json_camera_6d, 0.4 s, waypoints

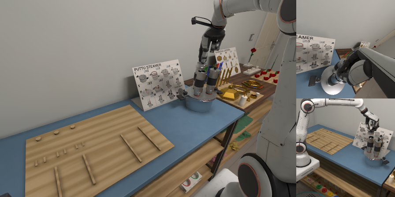R 320 -229 839, -2 84 54, 25 -52 82, 7, tips 22 52 177, 34 79 177, 9 81 178, -14 61 80, -31 59 72. Base. Camera 571, 2 -86 -50
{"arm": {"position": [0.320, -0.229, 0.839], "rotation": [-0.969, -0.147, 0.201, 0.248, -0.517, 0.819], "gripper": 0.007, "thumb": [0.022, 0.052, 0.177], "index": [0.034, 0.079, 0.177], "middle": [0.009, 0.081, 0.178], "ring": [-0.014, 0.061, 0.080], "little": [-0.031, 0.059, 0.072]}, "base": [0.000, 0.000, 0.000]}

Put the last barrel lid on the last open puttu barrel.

{"arm": {"position": [0.332, -0.212, 0.856], "rotation": [-0.968, -0.145, 0.206, 0.252, -0.524, 0.814], "gripper": 0.000, "thumb": [0.023, 0.063, 0.173], "index": [0.033, 0.075, 0.176], "middle": [0.008, 0.075, 0.176], "ring": [-0.015, 0.061, 0.079], "little": [-0.030, 0.058, 0.073]}, "base": [0.000, 0.000, 0.000]}
